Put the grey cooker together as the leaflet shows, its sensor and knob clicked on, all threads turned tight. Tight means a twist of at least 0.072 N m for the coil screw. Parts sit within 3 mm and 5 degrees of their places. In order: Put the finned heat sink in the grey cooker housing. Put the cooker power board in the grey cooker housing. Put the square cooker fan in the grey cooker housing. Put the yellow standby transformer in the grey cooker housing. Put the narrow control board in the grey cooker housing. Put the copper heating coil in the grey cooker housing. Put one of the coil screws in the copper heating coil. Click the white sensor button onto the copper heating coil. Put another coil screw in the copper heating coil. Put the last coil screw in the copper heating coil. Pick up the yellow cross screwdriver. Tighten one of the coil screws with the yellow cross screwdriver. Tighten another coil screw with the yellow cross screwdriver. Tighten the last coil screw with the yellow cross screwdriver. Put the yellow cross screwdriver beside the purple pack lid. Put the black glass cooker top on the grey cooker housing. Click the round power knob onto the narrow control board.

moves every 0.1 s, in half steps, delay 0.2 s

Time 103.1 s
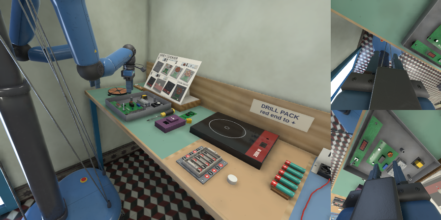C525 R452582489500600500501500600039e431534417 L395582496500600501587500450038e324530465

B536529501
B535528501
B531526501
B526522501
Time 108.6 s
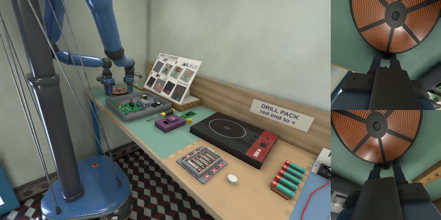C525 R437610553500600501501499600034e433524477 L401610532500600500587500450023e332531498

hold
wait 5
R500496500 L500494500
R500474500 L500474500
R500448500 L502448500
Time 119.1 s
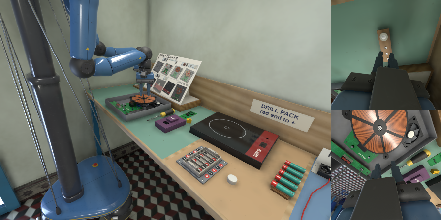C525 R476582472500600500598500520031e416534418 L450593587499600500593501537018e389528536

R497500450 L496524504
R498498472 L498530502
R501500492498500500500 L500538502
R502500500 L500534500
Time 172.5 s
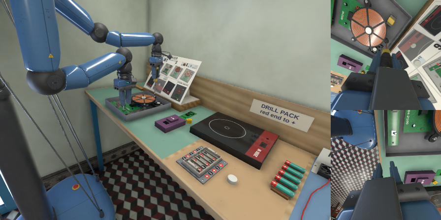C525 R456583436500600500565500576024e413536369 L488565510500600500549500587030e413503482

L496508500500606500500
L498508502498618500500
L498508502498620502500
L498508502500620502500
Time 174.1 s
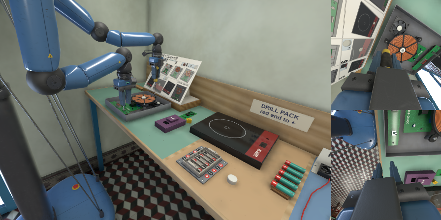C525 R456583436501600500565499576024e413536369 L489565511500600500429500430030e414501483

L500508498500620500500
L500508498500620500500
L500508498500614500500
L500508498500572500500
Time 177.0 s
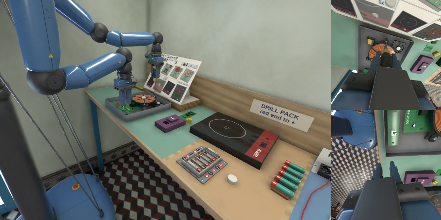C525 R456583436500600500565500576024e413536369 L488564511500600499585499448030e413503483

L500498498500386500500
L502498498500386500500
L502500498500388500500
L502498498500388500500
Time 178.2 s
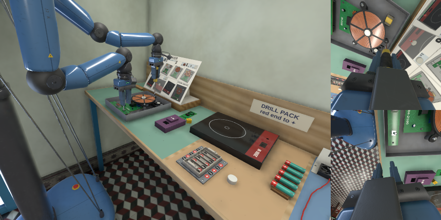C525 R456583436501600500565499576024e413536369 L488565510501600500571499571030e413503482

L498510502498620502500
L498510504498622502500
L498510502500622500500
L498510502500620500500
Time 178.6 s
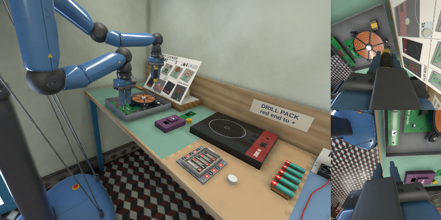C525 R456583436501600500565499576024e413536369 L488565511500600500600500501030e413503483

L498510502500620500500
L500510504500620500500
L500510504500620502500
L502510502500620502500
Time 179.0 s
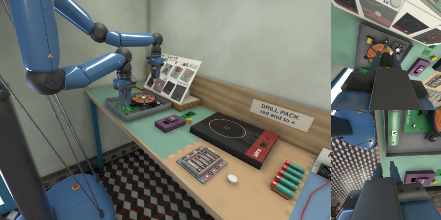C525 R456583436501600500565499576024e413536369 L488565511501600500563500422030e413503483

L502510502500620500500
L502510502500622500500
L502510500500622500500
L502510500500620500500
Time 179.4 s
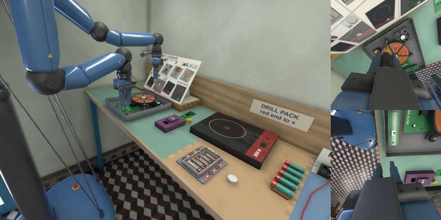C525 R456583436501600500565499576024e413536369 L489565511500600500478500402030e414502483

L502510500500620500500
L500510498500620500500
L500510498500620500500
L500510498498622500500
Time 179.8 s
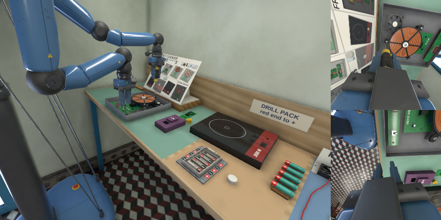C525 R456583436501600500565499576024e413536369 L489565511500600500406500467030e415501483

L500510498498614500500
L498510498500570500500
L498510498500526500500
hold
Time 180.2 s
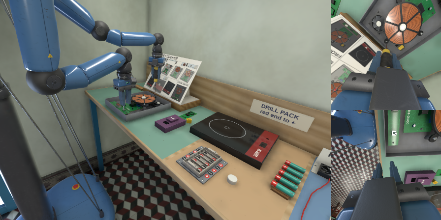C525 R456583436501600500565499576024e413536369 L489565511500600500407500537030e415501483

hold
L498502500
L498494500498492500500
L500492502498452500500
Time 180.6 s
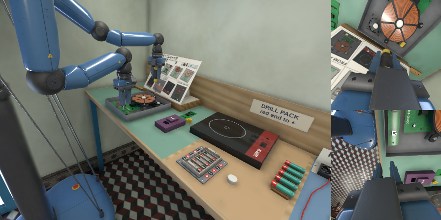C525 R456583436501600500565499576024e413536369 L489565511500600500409500542030e414502483

L500494502500410500500
L498496502500392500500
L498498502500388500500
L498498502500388500500
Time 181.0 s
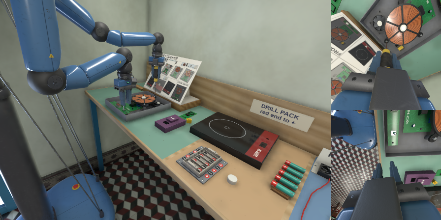C525 R456583436500600500565500576024e413536369 L489564511500600500401500486030e414502483

L498498502500388500500
L498500502500388500500
L498500500500386500500
L496500500500386500500
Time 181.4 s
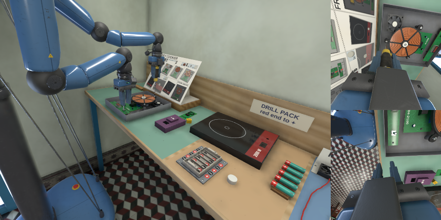C525 R456583436500600500565500576024e413536369 L489564511500600500436500423030e414502483

L496498500500388502500
L496498498500388502500
L498498498500388500500
L498500498500388500500
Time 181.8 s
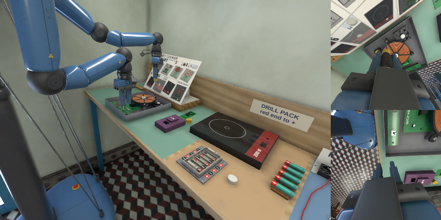C525 R456583436500600500565500576024e413536369 L488564511500600500517500401030e414502483

L498500498500386500500
L498500498500386500500
L498500498500388500500
L500498496500388500500
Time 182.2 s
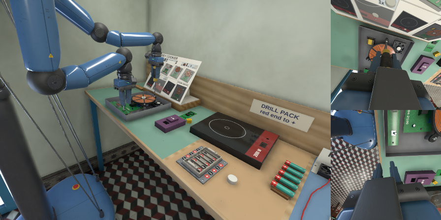C525 R456583436500600500565500576024e413536369 L488564511500600500591500458030e413503483

L500498496500386500500
L502498498500388500500
L502500498500388500500
L502500498500388500500
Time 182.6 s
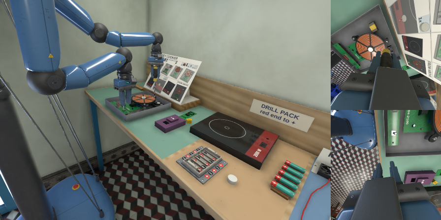C525 R456583436500600500565500576024e413536369 L488564510500600499595500531030e413503483

L500500498502394500500
L500502498502434500500
L500508498500482500500
L498510500500520500500
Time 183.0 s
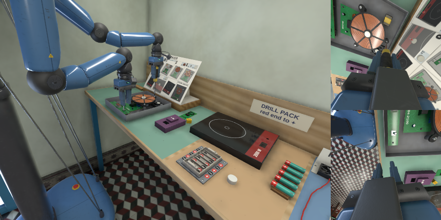C525 R456583436500600500565500576024e413536369 L488565510500600500543500590030e413503482

L498508500500548500500
L496510500498580500500
L496510502498606502500
L498510502500618502500
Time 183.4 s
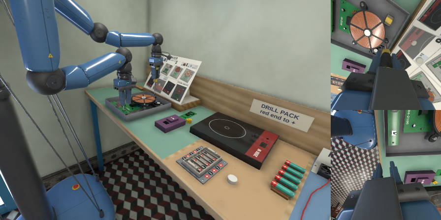C525 R456582436501600500565499576024e413536369 L488565510501600500563499577030e413503483

L498510502500622502500
L498510502500622500500
L498510504498620500500
L498510504500620500500
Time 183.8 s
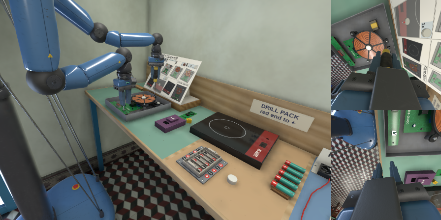C525 R456583436500600500565499576024e413536369 L488565511501600500599499489030e413503483

L498510502500620500500
L500510502500620502500
L500510502500622502500
L500510502500622500500
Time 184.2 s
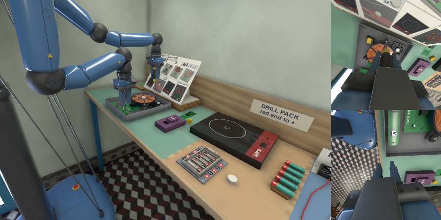C525 R456583436501600500565499576024e413536369 L488565511501600500563499422030e413503483

L500510502500620500500
L502510502500620500500
L502510500500620500500
L502510500500620500500
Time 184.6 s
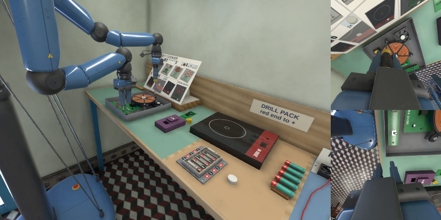C525 R456582436501600500565499576024e413536369 L489565511501600500467500405030e414502483

L502510500500620500500
L502510498500622500500
L500510498500622500500
L500510498500620500500
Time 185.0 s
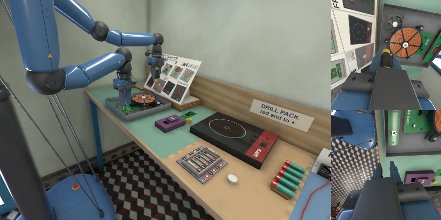C525 R456583436501600500565499576024e413536369 L489565511500600500406500467030e415501483

L500510498500612500500
L498510498500572500500
L498510500
hold
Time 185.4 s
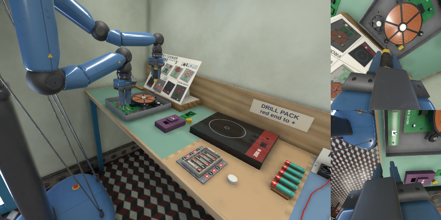C525 R456583436501600500565499576024e413536369 L489565511500600500408500539030e415501483

hold
L500502500
L500494500500494500500
L500494502500454500500
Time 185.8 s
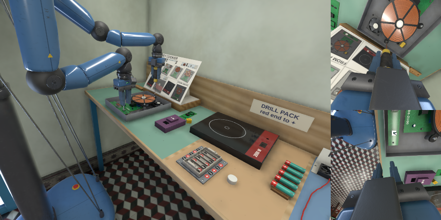C525 R456583436500600500565499576024e413536369 L489565511500600500409500541030e414501483

L500494502500410500500
L498496502500392500500
L498496502500388500500
L498498502500388500500
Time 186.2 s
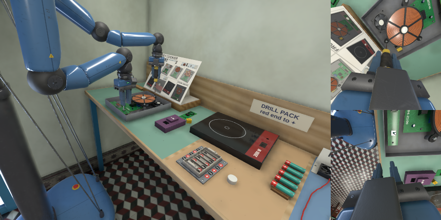C525 R456583436500600500565500576024e413536369 L489565511500600500403500476030e414502483

L498500502500388500500
L498500502500386500500
L498500502500386500500
L496498500500388500500
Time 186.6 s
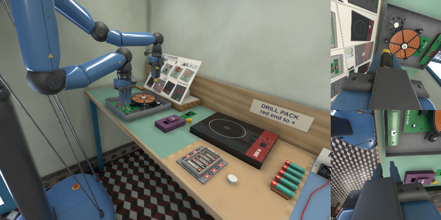C525 R456583436500600500565500576024e413536369 L489565512500600500455500411030e414502483

L496498498500388500500
L496500498500386500500
L498500498500386500500
L498500498500388500500
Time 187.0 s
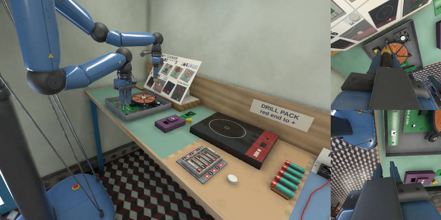C525 R456583436500600500565500576024e413536369 L488565511500600500538500408030e413503483

L498498498500388500500
L498498498500386500500
L498500498500388500500
L500500496500388500500
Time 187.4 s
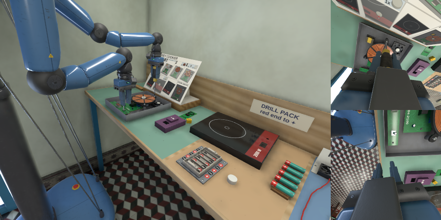C525 R456583436500600500565500576024e413536369 L488565511500600500595500468030e413503483

L500498496500386500500
L500498498500388500500
L502500498500388500500
L502498498500388500500
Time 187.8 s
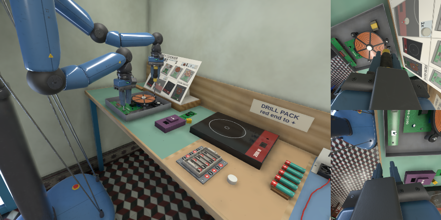C525 R456583436500600500565500576024e413536369 L488565510500600500591500541030e413503483

L502500498500394500500
L500504498500434500500
L500508500500480500500
L498510500500520500500
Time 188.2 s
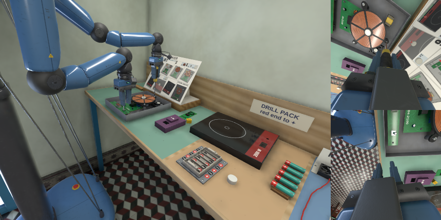C525 R456583436500600500565500576024e413536369 L489565510500600500542500591030e413503483

L496510500500548500500
L496510500500582500500
L496510502500608502500
L498510502500618502500
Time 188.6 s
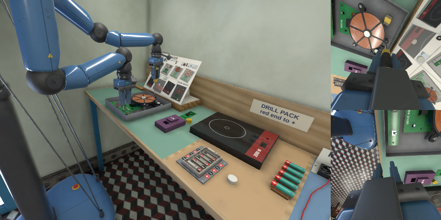C525 R456582436501600500565499576024e413536369 L488565510501600500570499571030e413503483

L498510502500620502500
L496510504500620502500
L496510504500620500500
L498510504500622502500
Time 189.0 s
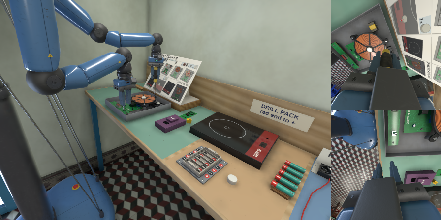C525 R456583436500600500565499576024e413536369 L488566511501600500600499490030e413503483

L500510504500622502500
L500510504500620502500
L500510504500620500500
L500510502500622500500
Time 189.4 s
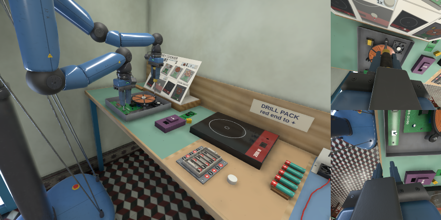C525 R456583436501600500565499576024e413536369 L488566511501600499554499416030e414502483

L500510502502620500500
L502512502502620500500
L502512502500622500500
L502512500500620500500
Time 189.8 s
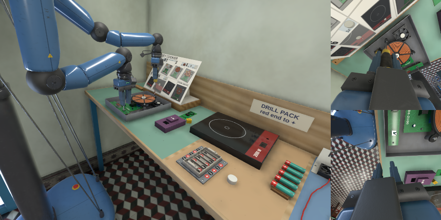C525 R456582436501600500565499576024e413536369 L489566511500600500468500405030e414502483

L502512500500620500500
L502512500500620500500
L500512498500622500500
L500512498500622498500
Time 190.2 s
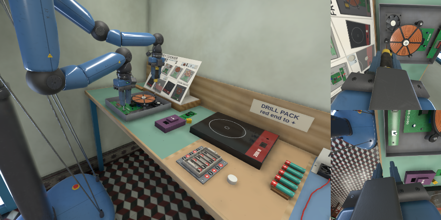C525 R456583436501600500565499576024e413536369 L489566511500600499406500466030e415501484

L500512498500612498500
L500512500500570500500
L500512500500526500500
hold
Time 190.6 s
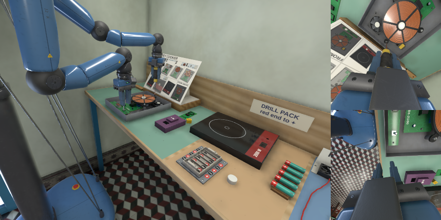C525 R456582436501600500565499576024e413536369 L489566511500600500408500540030e415501483

hold
L500502500
L498496500500494500500
L500494502500454500500
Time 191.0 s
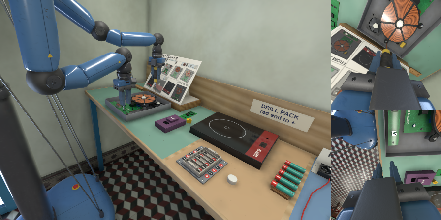C525 R456583436500600500565500576024e413536369 L489566511500600500408500540030e415501483

L500494502500410500500
L498496502500392500500
L498498502500388500500
L498498502500388500500
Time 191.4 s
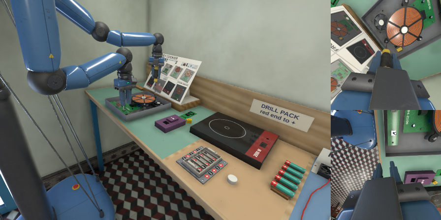C525 R456583436500600500565500576024e413536369 L489565511500600500403500476030e414502483

L500498502500388500500
L498500502500388500500
L498500502500386500500
L496498500500386500500
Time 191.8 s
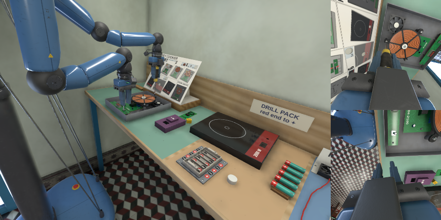C525 R456583436500600500565500576024e413536369 L489565512500600500455500411030e414502483

L496498500500388500500
L496500498500388500500
L498500498500386500500
L498500498500388500500
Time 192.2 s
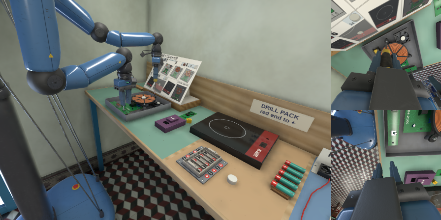C525 R456583436500600500565500576024e413536369 L488565511501600500528500404030e413503483

L498498498500388500500
L498500498500386502500
L498500496500386500500
L498500496500388500500
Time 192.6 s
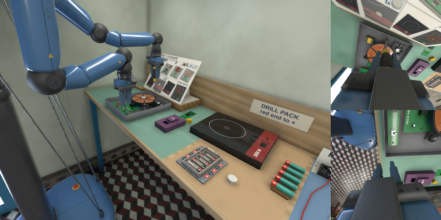C525 R456583436500600500565500576024e413536369 L488565511500600500591500458030e413503483

L500498498500388500500
L500498498500386500500
L502498498500388500500
L502500498500388500500
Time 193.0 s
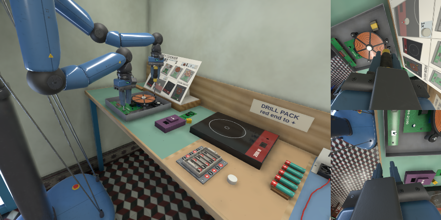C525 R456583436500600500565500576024e413536369 L488565511500600500591500542030e413503483

L502500498500394500500
L500504498500434500500
L500508498500482500500
L498510500500520500500
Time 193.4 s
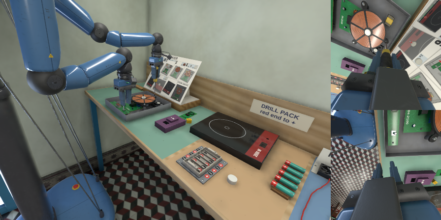C525 R456583436500600500565500576024e413536369 L488565510500600500542500591030e413503483

L496510500500548500500
L496512500500582500500
L496512502500608502500
L496512502500618502500
